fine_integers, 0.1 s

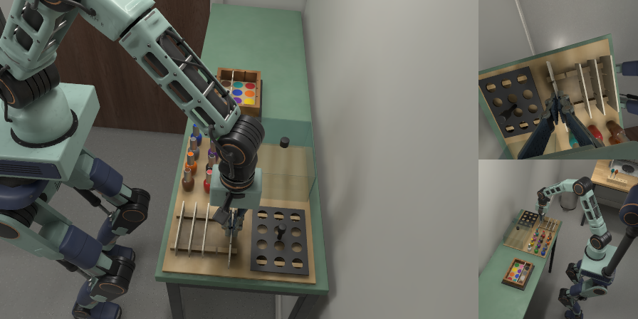R 496 -202 46, 0 0 -100, -100 1 0, 2. Camera 482 -634 779, 2 65 -76, 100 5 7
49612,-20231,4635,-22099,22318,-40,185

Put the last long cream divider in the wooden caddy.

49611,-20230,5142,-22097,22313,-58,1
